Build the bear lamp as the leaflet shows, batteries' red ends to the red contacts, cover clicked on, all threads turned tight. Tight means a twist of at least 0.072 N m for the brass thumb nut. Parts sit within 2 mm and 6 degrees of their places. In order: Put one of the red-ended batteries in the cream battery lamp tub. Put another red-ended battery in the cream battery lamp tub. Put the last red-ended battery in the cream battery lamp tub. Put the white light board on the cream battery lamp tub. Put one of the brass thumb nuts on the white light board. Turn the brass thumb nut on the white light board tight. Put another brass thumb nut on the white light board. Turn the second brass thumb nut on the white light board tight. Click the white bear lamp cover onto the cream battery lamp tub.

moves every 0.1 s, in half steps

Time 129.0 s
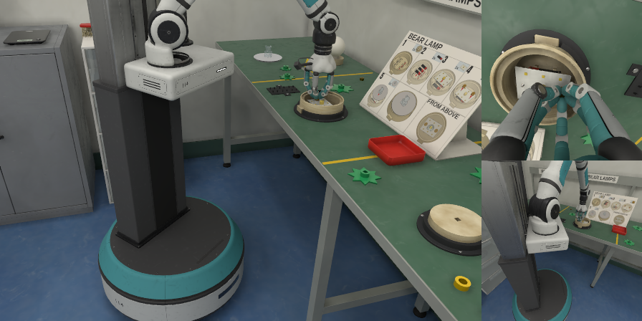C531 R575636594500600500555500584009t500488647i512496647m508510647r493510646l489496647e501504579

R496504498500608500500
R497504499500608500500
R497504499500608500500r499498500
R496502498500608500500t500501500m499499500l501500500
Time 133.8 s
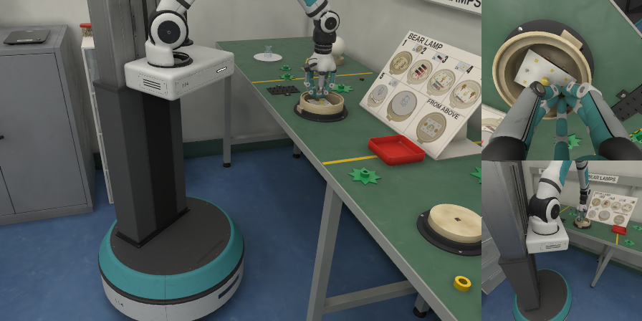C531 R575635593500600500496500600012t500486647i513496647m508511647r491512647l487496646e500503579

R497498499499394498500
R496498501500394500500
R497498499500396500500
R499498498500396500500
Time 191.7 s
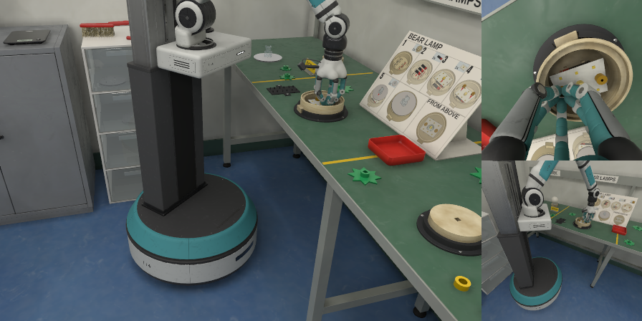C531 R580635576500600500582500557009t500487647i512496647m507510647r492510647l488496647e511501602

R497498499500394500500
R497498499499396498500
R497498499499396498500
R497498499500396500500
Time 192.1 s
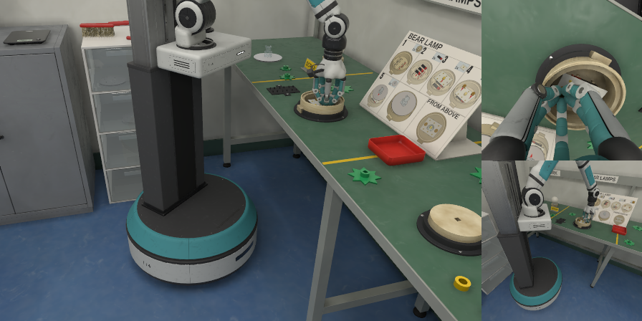C531 R579635575500600500519500598009t500487647i512496647m507510647r492510647l488496647e511501602

R497498499500394500500
R497500499500394500500
R497498499500396500500
R498498501500396500500
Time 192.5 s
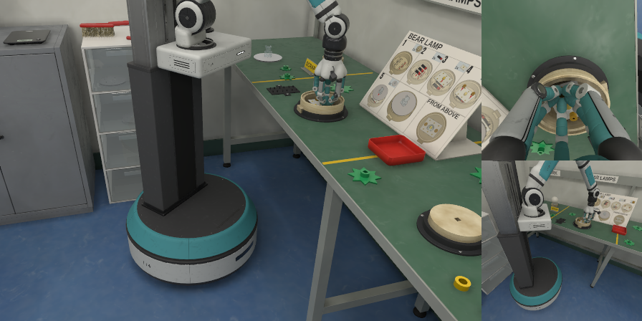C531 R579635576500600500445500583009t500487647i512496647m507510647r492510647l488496647e511501602

R500500500499404498500
R499506498499442498500
R497508499500490500500
R497506499500544500500
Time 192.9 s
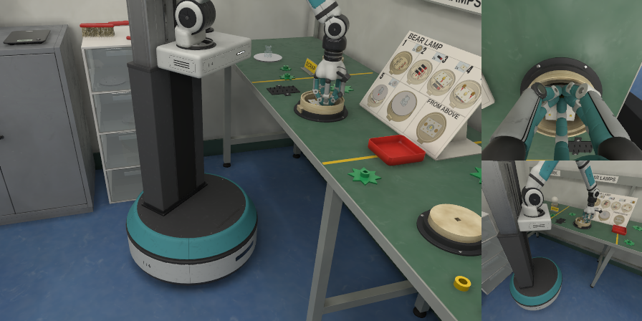C531 R580636576500600500423500564009t500487647i512496647m507510647r492510646l488496647e512501602

R497506499500586500500
R497506499500604500500
R497506499500608500500r501499501
R497506499500608500500
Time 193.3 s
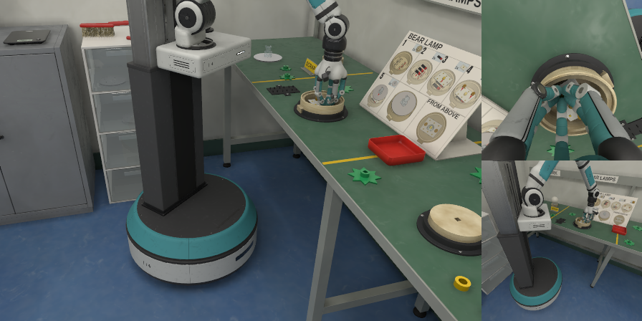C531 R580636576500600500486500599009t500487647i512496647m508509647r493510646l488496647e512502602

R497506499500608500500
R499506498500608500500
R497506499500608500500
R496506498500608500500
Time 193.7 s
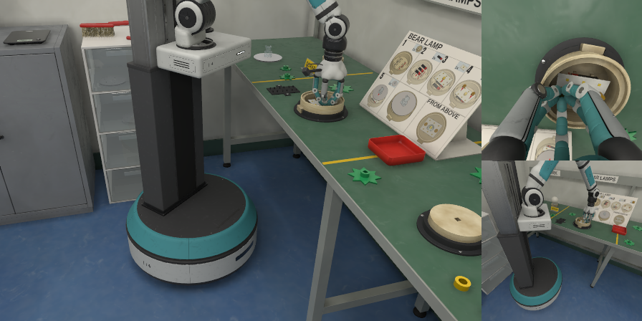C531 R580636576500600500559500580008t500487647i512495647m508509647r494509647l488496647e512502602

R496506498500608500500m498501500r499501501
R497506499500608500500
R497506499500608500500m498502500
R497506499500608500500
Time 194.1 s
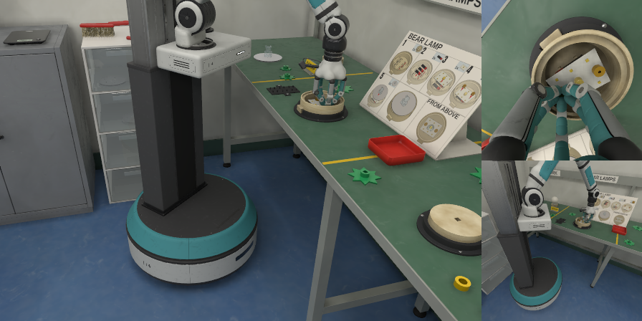C531 R580636576500600500599500515008t500487647i512495647m508509646r494509647l488496647e512502602

R497506499500608500500t500501500m498502500r498501501
R497506499500608500500i499501500m497502500
R497506499500606500500r498502501
R496506498500606500500i498502500
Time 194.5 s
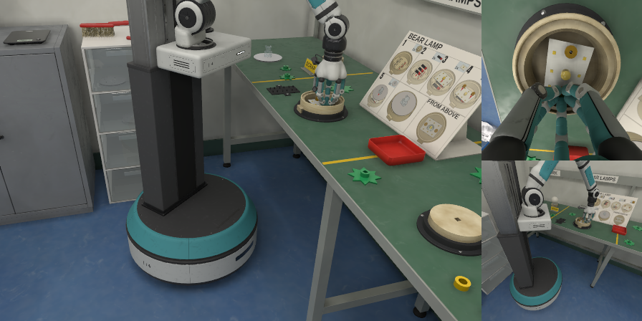C531 R580636576500600500582500442008t500487647i512495647m507510646r493509646l488495647e512502602

R496504498502608499500i498502499m498502500
R499504498502608499500
R499504498500608500500r499502500l501501500
R497504499500608500500t500502499i499502499m499500500r500501500
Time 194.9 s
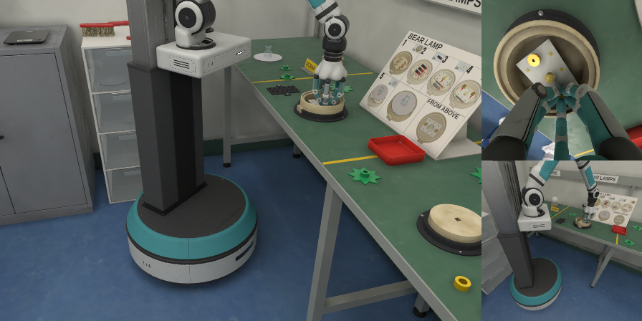C531 R580636576500600500517500402010t500487647i512496647m506511646r491511647l488496647e512502602

R496504498500608500500m500499500
R498504497500608500500m501499500r501499500l502501499
R498504497500608500500
R497504499500608500500m500499500r502499499l502501499
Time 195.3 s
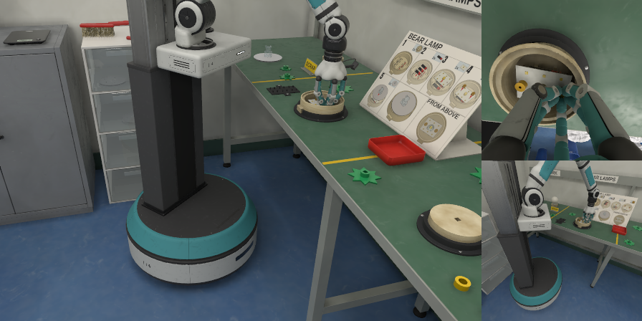C531 R580636576500600500443500418010t500488647i512496647m507510647r492511647l488496647e512502602

R497504499500608500500r502499499
R499504498500608500500r502498499
R498504497500608500500m500498500
R496504498499608498500i498501499
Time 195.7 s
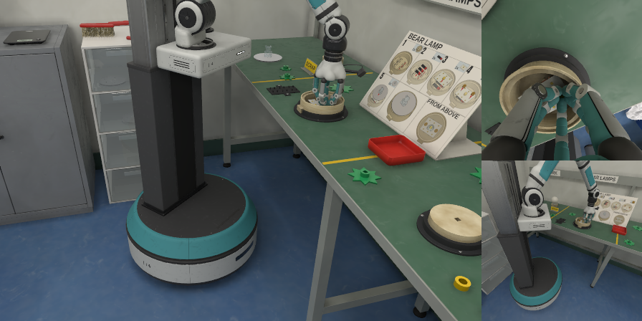C531 R580636576500600500402500481009t500488646i512497647m507510647r492511647l488497647e512502601

R496504498499594498500
R497504499500556500500r502497498l503500499
Rm500498499
hold
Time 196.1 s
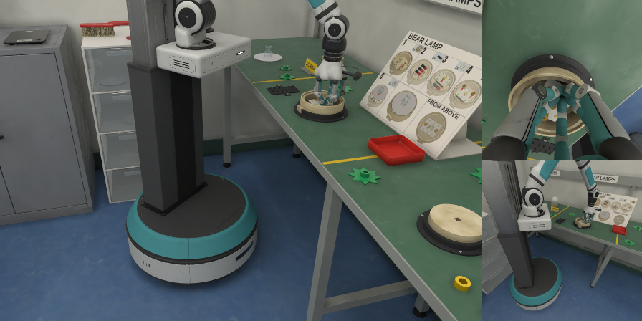C531 R580636576500600500401500515009t500488646i512496647m507510647r492511647l488497647e512502602

R499504498500502500500r502497498l503500499
R498502497t500503498i495502497m497495497r504495497l506501497
R496496498t500506497i492503495m494492495r505492495l509502495
R497492499500488500500t500505497
R497494499500450500500t500505498r505493496
R499494498499414498500t500505497i492502495m495493495r505493495l509503495
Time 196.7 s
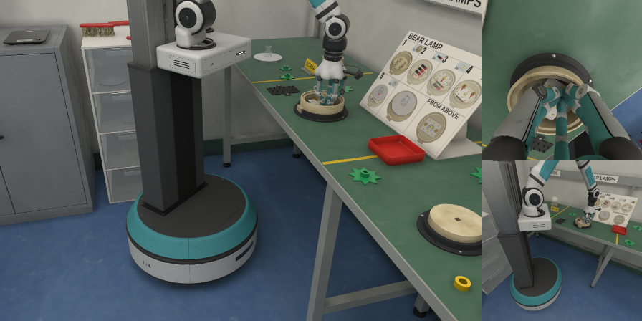C531 R580635576500600500400500499005t500490646i510497645m506508646r493508646l490496646e511501602

R497496499499398498500t500499501i501500501m500499500r501500500l501500500
R497498499500396500500t500504498i493502497m495493496r505494496l507503496
R497498499500396500500t500506497i492503495m495492495r506493495l509503495
R497498499500394500500t500500501i500500501m500501500r500500501l500500501
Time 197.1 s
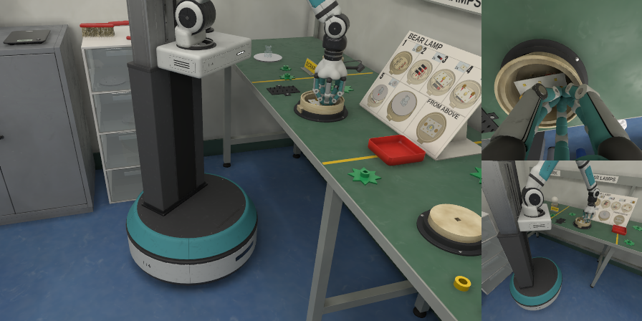C531 R580635575500600500428500431005t500490646i510497646m506508646r494508646l490497646e511501602

R497498499500394500500t500500501m501501501r500500501l500500501
R497500499500394500500
R497498499500396500500t500501499i499500499r501499499
R497498499500396500500m499499499
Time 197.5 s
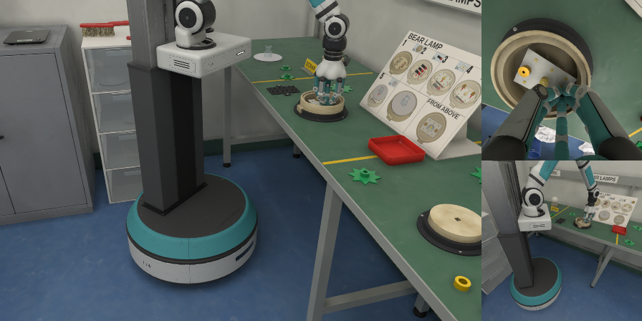C531 R580635575500600500498500400008t500488647i512496648m507510647r493510648l488496648e511501602

R497498499500408500500
R497498499500448500500
R497498499500484500500
hold
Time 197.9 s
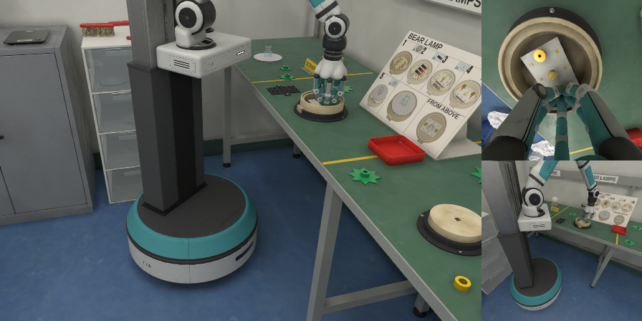C531 R579635575500600500539500408008t500488647i512496647m507510647r493510647l489496648e511501602

hold
R500500500500488500500
R501500502500470500500
R501500502500440500500
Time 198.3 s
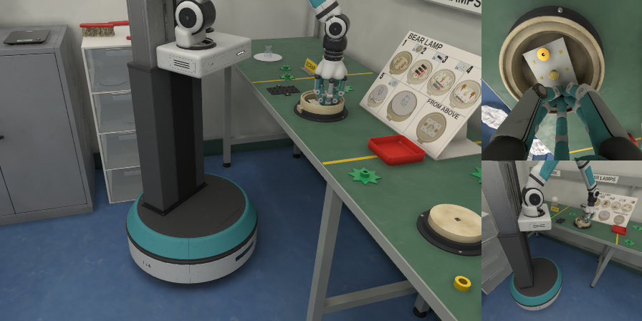C531 R580635576500600500553500415008t500488647i512496647m507510647r493510647l489496648e511501602

R498498501502412499500
R497498499502398499500
R497498499500396500500
R497498499500396500500
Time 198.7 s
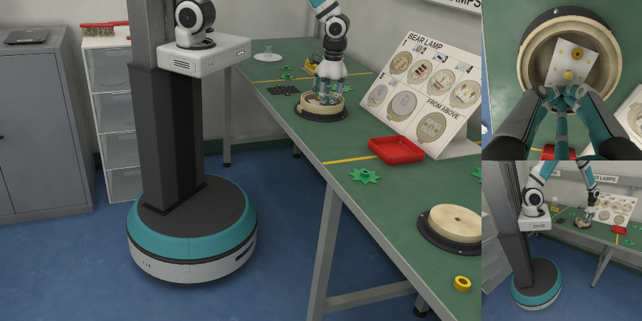C531 R580635576500600500596500473008t500488647i512496647m507510647r493510647l489496648e511501602

R497498499500394500500
R497498499499394498500
R497498499499396498500
R497498499500396500500
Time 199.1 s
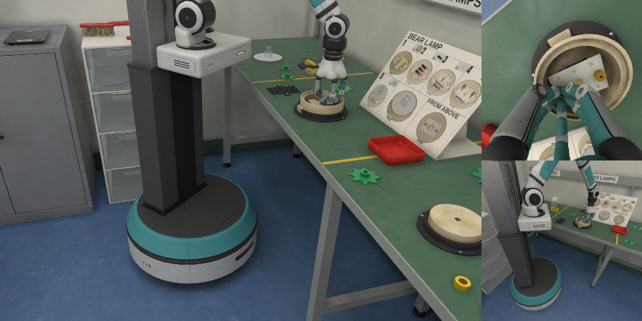C531 R580635576500600500587500549008t500488647i512496647m507510647r493510647l489496648e511501602

R499498498500394500500
R500498500500394500500
R497498499500394500500
R497498499500394500500
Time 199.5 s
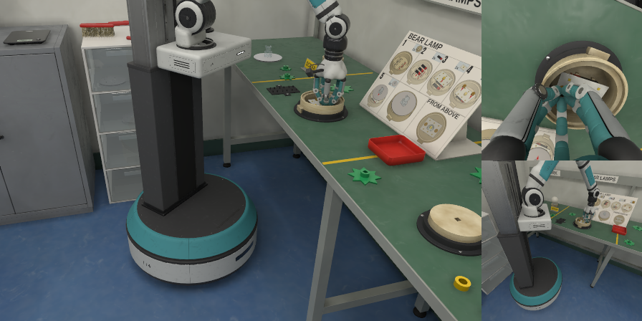C531 R580635576500600500528500596008t500488647i512496647m507510647r493510647l489496648e512501602

R497498499500396500500
R497498499500396500500
R497498499500396500500
R497498499499394498500
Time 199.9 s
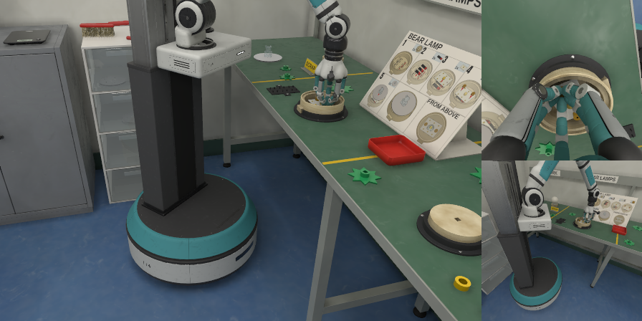C531 R580635576500600500453500588008t500488647i512496647m507510647r493510647l489496648e512502602

R498498501499394498500
R498502501500422500500
R497508499500464500500
R497512499
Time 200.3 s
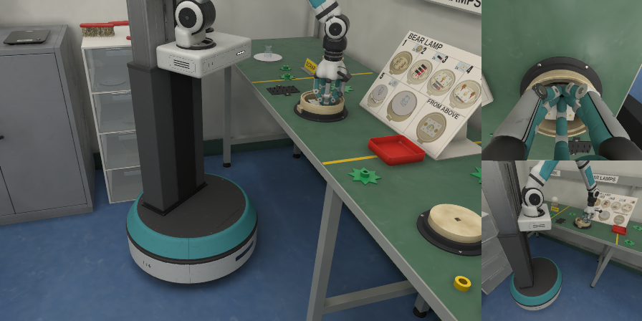C531 R580636576500600499419500558008t500488647i512496647m506510646r493510647l489496648e512502602

R497516499
R499520498502528499500i499501500
R499522498502572499500m500499501
R499524498500580500500i499501500
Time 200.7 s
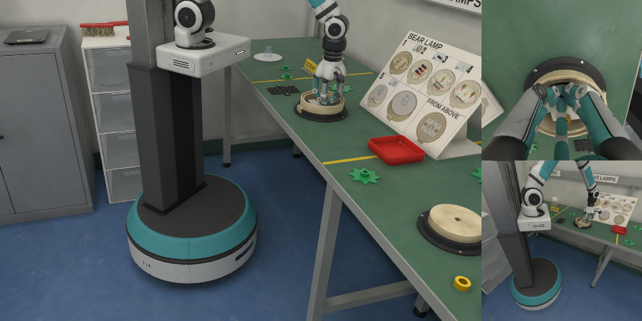C531 R580636576500600500440501580008t500488647i511496646m506509646r493509647l488496648e512502602

R498524501501548502500l502501498
Rr502499499
R499524498i498502500
Rm500499502
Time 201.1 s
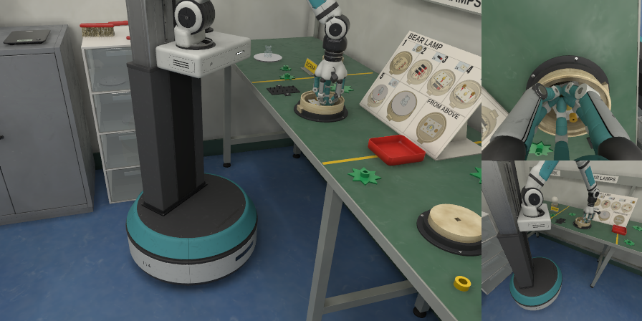C531 R580636576500600500451500587007t500488647i511496647m506509646r493509647l488496647e512502602

R499524498499520498500r503499499l501501499
R500524500499562498500i499503500l501501500
R500526500502594499500i499503500
R500526500502606499500m501500502r502499500
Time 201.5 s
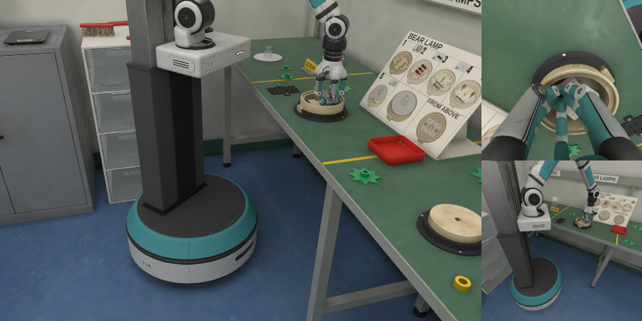C531 R580636576500600500496500600007t500488647i511495647m506508646r493509647l488496647e512502602

R499526498500604500500r501500500
R499526498500572500500
R499526498500532500500i498504499m501501502
Ri498505499
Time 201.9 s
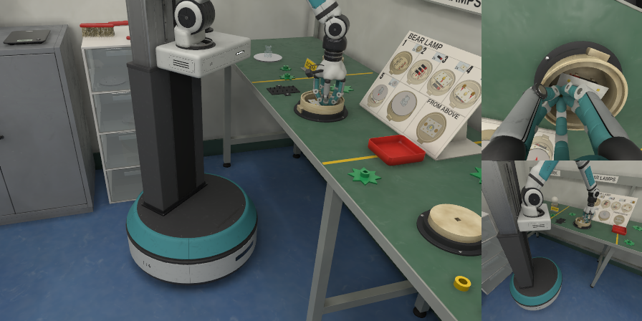C531 R580636576500600500537500593007t500487647i511495647m506508646r492509647l488496648e512502602

Rm502502502
R499526498500504500500
R499526498500536500500i498506499
R499526498500576500500
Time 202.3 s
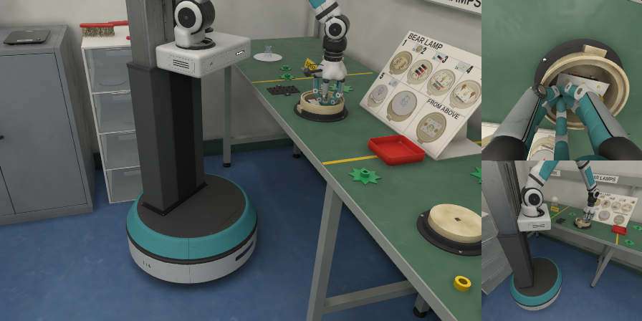C531 R580636576500600500552500585007t500487647i511495647m506508646r492510647l488496648e512502601

R499526498500600500500
R499526498500608500500m503502502l502501499
R499526498500596500500i499507498
R499526498500556500500m503503502
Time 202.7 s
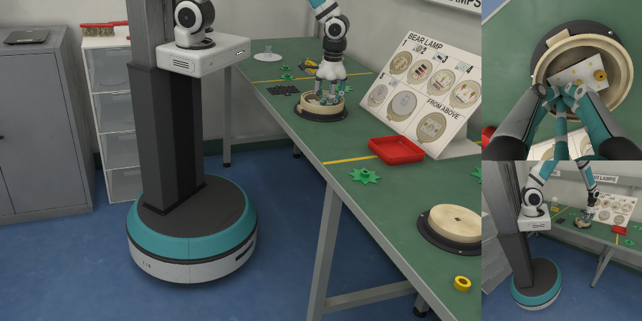C531 R580636576500600501594499533007t500487647i511495647m505508646r492509647l488496647e512502601

R499526498498520501500m503503503l503501498
Rm504503503l503502498
Ri498508498
R497524499500514500500t500502499i498508499m504504504
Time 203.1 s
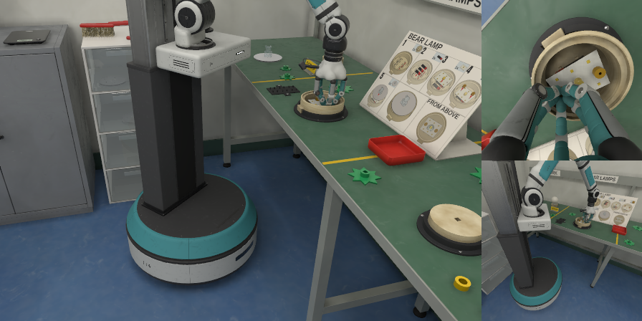C531 R580636576500600500596500529007t500488647i511495646m506508646r492509647l488496647e512502602

R497524499500552500500t500503499l503502498
R496524498500588500500i498509499
R497524499501604502500m505504504l504502498
R499526498501608502500t500503499
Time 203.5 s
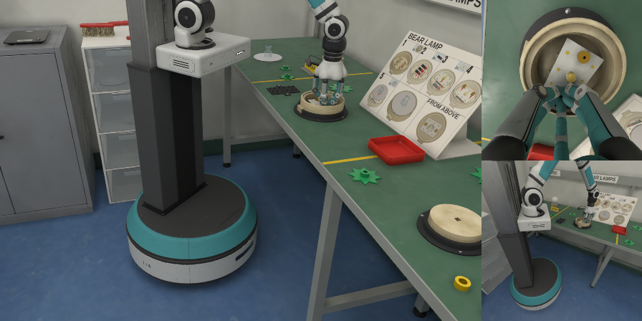C531 R580636576501600501595499469007t500488647i510496647m505508646r492510647l488496647e512502602

R499526498499582503500t500502499
R497524499498540501500t500501499m506504504
Ri499509498m506505504
Rm507505504l505502498
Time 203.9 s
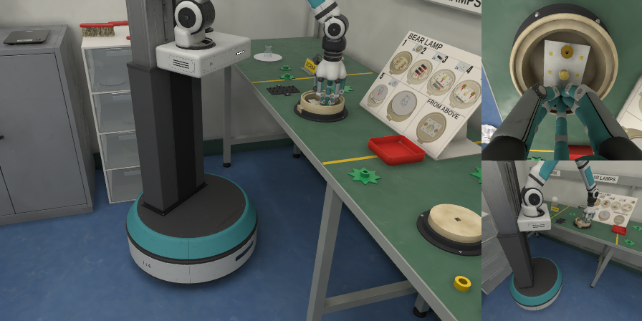C531 R580636576501600500583499445007t500488647i510496647m505508646r492510647l488497647e512502602

Ri499510498
R498524497501528502500
R499524498501570502500m507505505
R499524498501598502500m507505505l505501498
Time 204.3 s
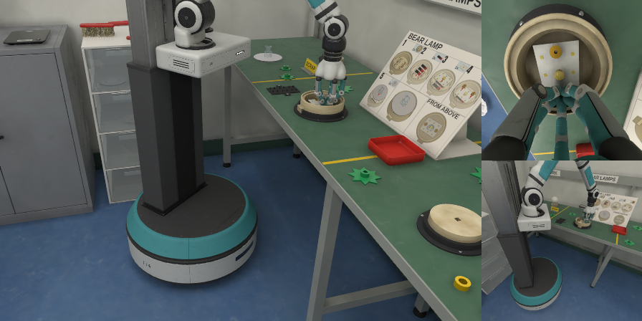C531 R580636576501600500562499422007t500488647i510496646m506508646r492510647l489497647e512502602

R499524498501606502500
R499526498501600502500i499510499m507506505l506500497
R497524499501566502500t500501500i499502499m503503502
Rt500501500i498500499m497498498
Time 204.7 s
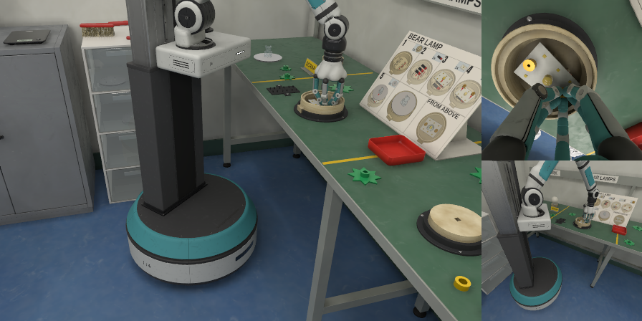C531 R580636576500600500511500401012t500489646i512499647m512511650r494513648l489501646e512502602

Rm495498497
Ri497500499m495498497l506496499
R499522498500510500500m495498497l506495499
R499522498500546500500m494497497
R499522498500584500500i496500499m494497497l506494500
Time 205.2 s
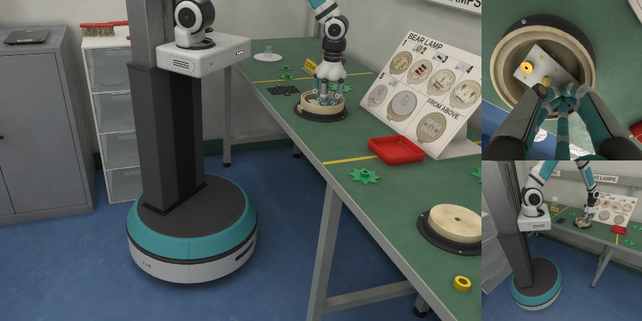C531 R580636576500600500498500400010t500489646i512497647m509511648r494513648l489501646e512502602

R500522500501604502500m495497497
R500522500501608502500m495497497l505492500
R499522498500590500500m495497497
R499522498500548500500t500502500i497504498
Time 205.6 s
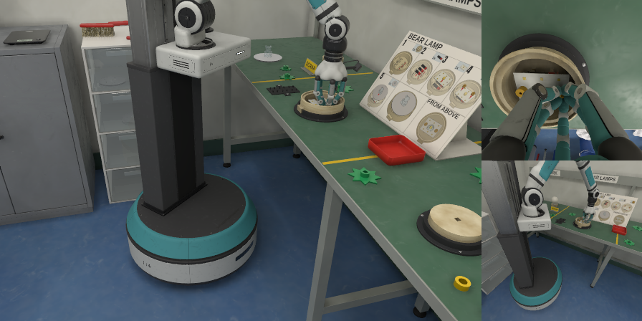C531 R580636576500600500434500425010t500488647i510494647m508509647r494514648l489504646e512502601

R497522499500516500500r500495498l505489500
Ri498506498l505488500
Rm494498498r501495498l505487500
R499522498500518500500l505486500
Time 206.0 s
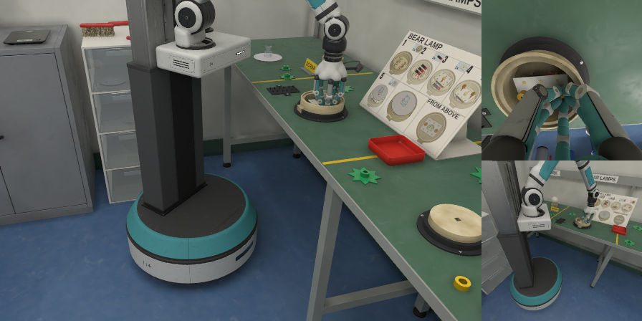C531 R580636576500600500429500429010t500489647i511495647m508509647r494514648l489503646e512502602

R499522498500552500500l505485499
R499522498500562500500i496505497m493497497l505485499
R499522498501538502500t500501499l505484499
Rl505483500
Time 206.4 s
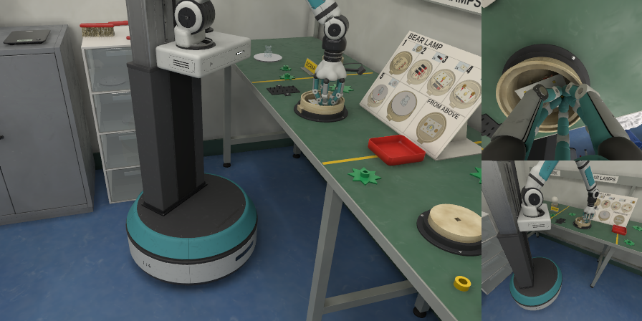C531 R580636576501600500411501454009t500489647i511496647m508509647r494513648l490500645e512502602

Rm492497497r500495498l505483500
Rt500502499i496505498r500494498l505484501
R499522498500518500500i495506498r500494498l505484501
R499524498500550500500r500494497l505484501
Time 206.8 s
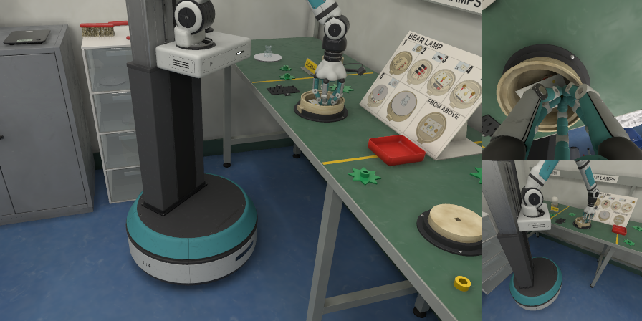C531 R580636576500600500409500458008t500488647i511496647m507508646r493512648l490498645e512502601

R499524498498576501500i495506497m493498498r501496499
R499524498498586501500r501497499l504483501
R499524498500572500500t500501499r502498499
R499526498500540500500t500501500i495507497m493499498r501498499l505482501
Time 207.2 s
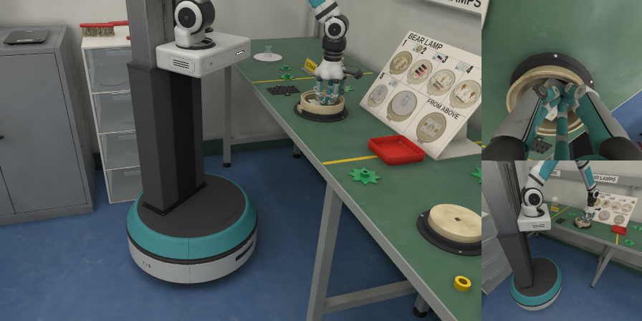C531 R580636576501600500400501510008t500488647i511495647m507507647r493511648l490498646e512502602

Rm492500498
Ri495508497
R501526497501504502500i495508496l504482500
Rm491501497l503481500
